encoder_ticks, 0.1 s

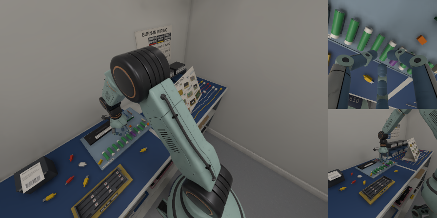R joints -2 27 102 2 45 90, 481 25 87, -1 3 -100, 1 -100 -3, 21, tips 0 -19 147, 16 9 146, -16 9 146. Torso joints 286. Base. Camera 26 149 680, 47 -53 -70, -75 -66 0
2024,2353,3211,2072,2555,3071,21,0,-19,147,16,9,146,-16,9,146,286,0,0,2048

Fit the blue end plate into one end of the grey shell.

2074,2426,3076,2064,2611,3026,21,0,-19,147,16,9,146,-16,9,146,286,0,0,2048
